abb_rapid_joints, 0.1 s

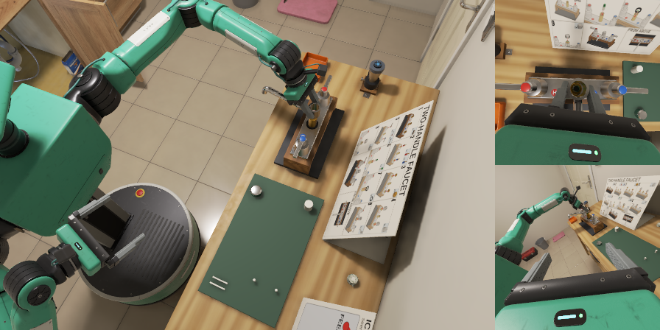R joints 62 39 -24 141 -91 71 34, 390 -53 1180, 27 90 -35, 90 -36 -23, 110. L joints 103 75 -101 94 -93 61 13, 657 515 974, 51 -7 -86, -13 -99 0, 37. Torso joints 557. Base. Camera 798 -145 1937, -24 38 -90, 91 40 -7
T_ROB_R: MoveAbsJ [62.0,38.6,-24.3,141.4,-91.5,70.5,34.0], vmax, fine, tool0;
T_ROB_R: g_MoveTo 110.0;
T_ROB_L: MoveAbsJ [103.4,75.0,-100.9,94.4,-93.0,61.1,13.0], vmax, fine, tool0;
T_ROB_L: g_MoveTo 37.3;
Set_torso [557.2];
Set_base [0.0,0.0,0.0];

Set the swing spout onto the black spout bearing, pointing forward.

T_ROB_R: MoveAbsJ [62.0,38.6,-24.3,141.5,-91.5,70.5,34.0], vmax, fine, tool0;
T_ROB_L: MoveAbsJ [102.5,75.0,-101.1,94.3,-93.3,60.1,13.1], vmax, fine, tool0;
T_ROB_L: g_MoveTo 27.3;
Set_base [0.0,-0.2,0.0];
